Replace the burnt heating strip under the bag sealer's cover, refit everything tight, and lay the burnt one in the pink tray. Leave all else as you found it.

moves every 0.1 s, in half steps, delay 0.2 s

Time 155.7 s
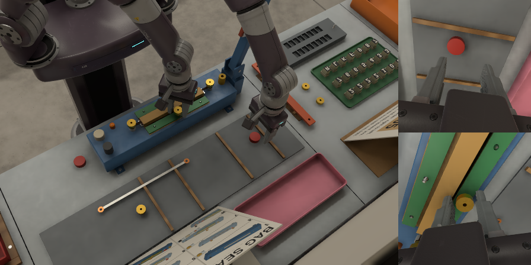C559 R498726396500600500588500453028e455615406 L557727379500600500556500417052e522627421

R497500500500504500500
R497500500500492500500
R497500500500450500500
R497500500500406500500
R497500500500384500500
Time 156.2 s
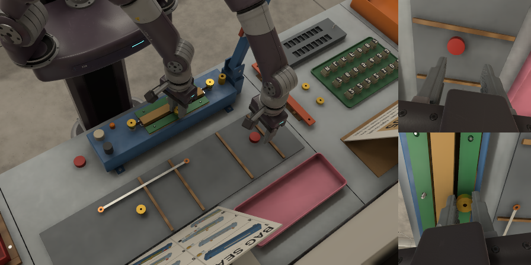C559 R498726396500600500580500440022e455615406 L557727380500600500556500417052e522627421

R497500500501380499500
R499498501501380499500
R499496501500380500500
R500496500500380500500
R499494499500388500500
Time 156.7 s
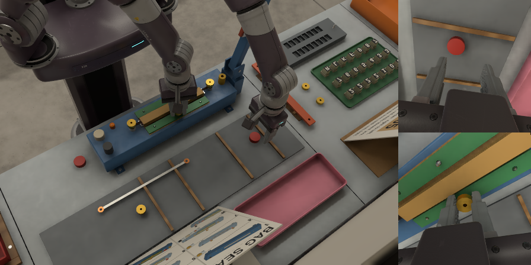C559 R498726396500600500591500542022e455615406 L557727379500600500556500417052e522627421

R497496500500430500500
R499496501
hold
R497498500501500499500
hold
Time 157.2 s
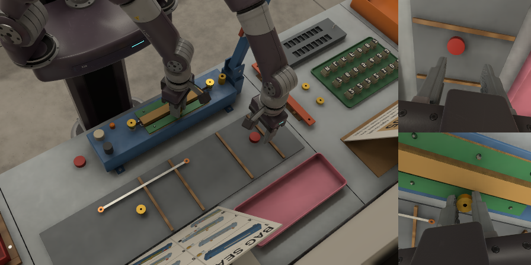C559 R498725396500600500548500588022e455615406 L557727380500600500556500417052e522627421

hold
R499482501
R497466497500504500500
R488452478500530500500
R477448454500558500500
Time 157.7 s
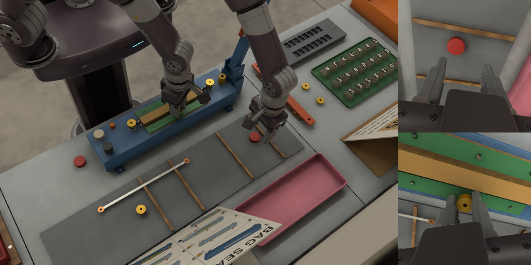C559 R498723395500600500548500588022e453613406 L557727379500600500556500417052e522627421

R466468425499568501500
R455494401499572501500
R450510389499572501500
R449512387499572501500
R448512389499572501500
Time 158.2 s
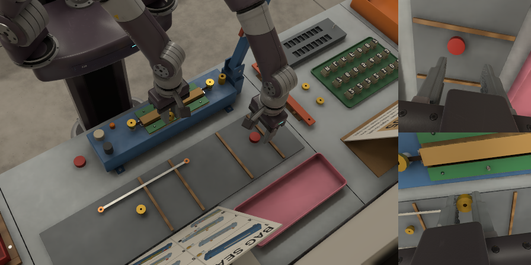C559 R490716377501600501587499550022e445609396 L557727379500600499556500417052e522627421

R449512390497572500500
R449512387497572500500
R451512389499570501500
R451512389499570501500
R449516390496572502500
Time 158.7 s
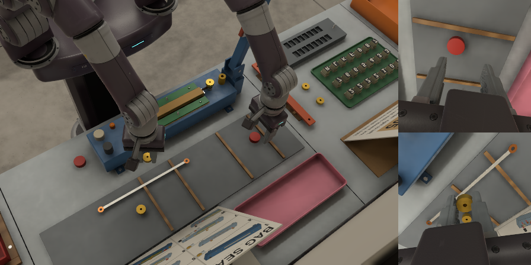C559 R477719347501600501599500486022e440614379 L557727379500600499556500417052e522627421

R452530396496572502500
R458548410499570501500
R474570440497560500500
R486586474497548500500
R495570493497528500500
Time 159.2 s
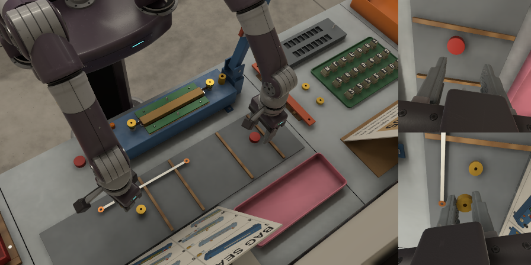C559 R465728320500600501570501428022e436627363 L556727379500600499556500417052e522627422

R497542500
R499522501
R500512503
hold
R500504503
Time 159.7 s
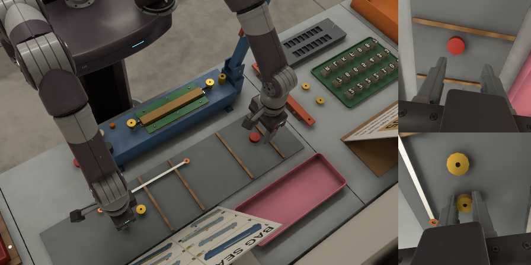C559 R464742318500600500557500418022e438635360 L556727379500600499556500417052e522627422

hold
hold
R499498501
hold
hold
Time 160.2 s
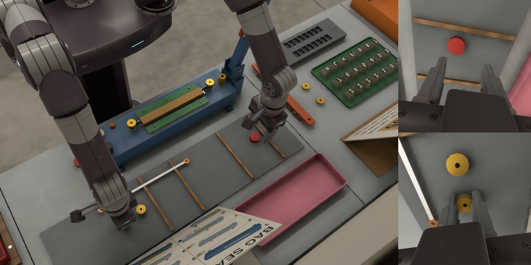C559 R464742318500600500557500418022e438635360 L556727379500600500556500417052e522627421

hold
R499498501500500500514 L489484512
R499496501 L478470523
R500482503 L465464538
R499462507 L454466547
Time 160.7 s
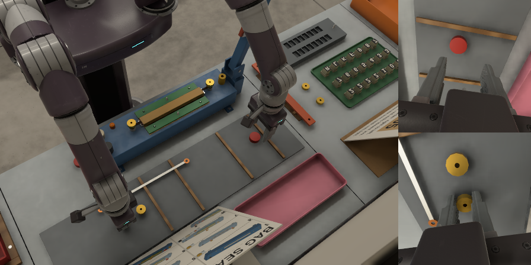C559 R464742318500600500557500418036e438635360 L554725382500600499556500417052e520623423

R499434521 L446470556
R500414541500500500515 L443474562
R503414571 L442478563
R504426599 L442480563
R504448616 L440484565
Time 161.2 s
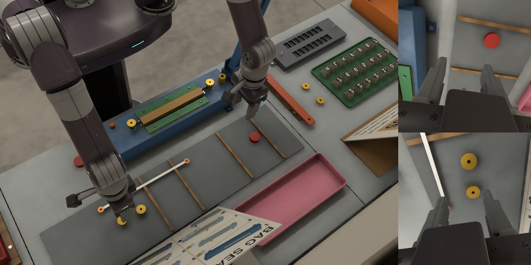C559 R464725327500600499557499418051e435620369 L541717396501600499556499417052e511609434

R503466626 L439486563
R505476630 L440490562
R504480631 L443500562
R504488631 L448522556
R503502626 L456542544
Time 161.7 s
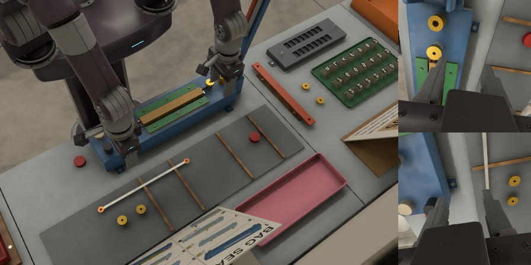C559 R466715360500600499557499418051e433605390 L525715413500600499556499417052e501600445

R504536605 L474552525
R502566578 L490552510
R500568541 L499542501
R498552514 L500528500
R497532503 L497516500
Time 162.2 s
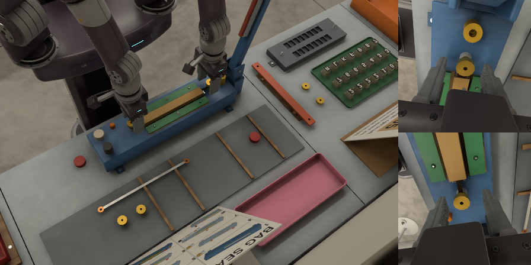C559 R467726383499600499557500418051e439607399 L520728419500600500556500417052e503606441

R497518503 L497510500
R499510501 L497508503
R499506501 L499506501
hold
hold
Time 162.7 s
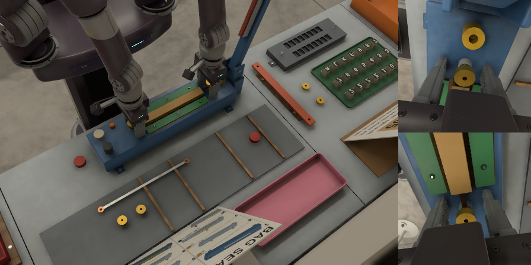C559 R467731384500600500557500418051e442610397 L519731419500600499556499417052e505608439

R504502504 L493500496
R509500508 L487500493
R510500510 L487498493
R510500510 L488498495
R507500507500500500500 L493500496
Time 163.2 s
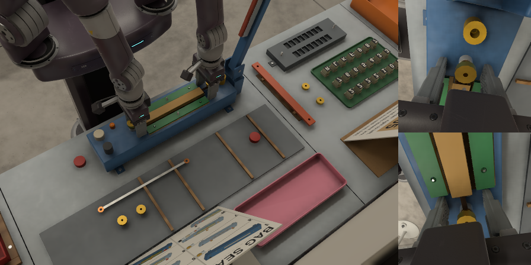C559 R469731385500600500556500417051e442611398 L518731418500600500556499417052e504608438

R509500505 L493500496
hold
hold
R510498507 L490496496
R510494507 L490492496
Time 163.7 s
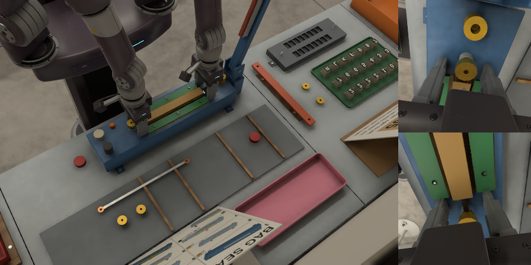C559 R469731385498600499556500417051e443611399 L518731418501600500556500417052e503608438

R510486507 L491484495
R510476507 L491478495
R509470505 L490472496
R511468502 L493468493
R519462491 L501464482
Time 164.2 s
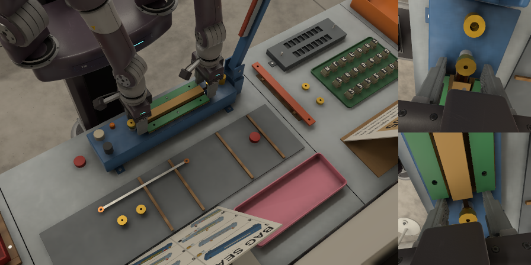C559 R469727385498600499556500417051e441608400 L518727418501600500556500417052e501605440

R530460476 L511462464
R545472452 L526476442
R557490433 L538492424
R564502423 L545502413
R565504421 L546506412497500503500
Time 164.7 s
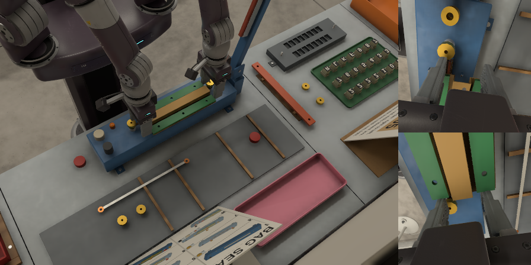C559 R475720375498600499556501417051e441608396 L524720408501600501556500417052e502605438

R562504424 L545506413
R562504424 L545504413
R562504424 L545504413
R561510426 L543510415
R556530434 L538532424
